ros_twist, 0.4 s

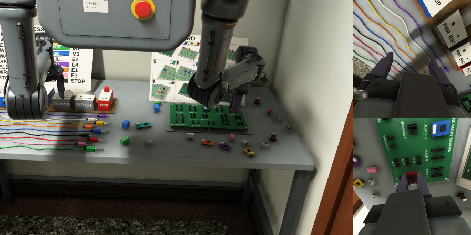R 429 -382 75, -1 8 -100, 100 5 -1, 26. L 380 320 103, 0 0 -100, 64 -77 0, 94. Base. Camera -847 -104 696, 88 -4 -47, -1 -100 5

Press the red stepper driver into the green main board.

right_twist: {linear: {x: 0.073, y: 0.197, z: 0.002}, angular: {x: 0.00, y: 0.00, z: -1.52}}
right_gripper: {position: 0.018}
left_twist: {linear: {x: 0.000, y: 0.000, z: 0.000}, angular: {x: 0.00, y: 0.00, z: 0.00}}
left_gripper: {position: 0.094}
cmd_vel: {linear: {x: 0.000, y: 0.000}, angular: {z: 0.000}}
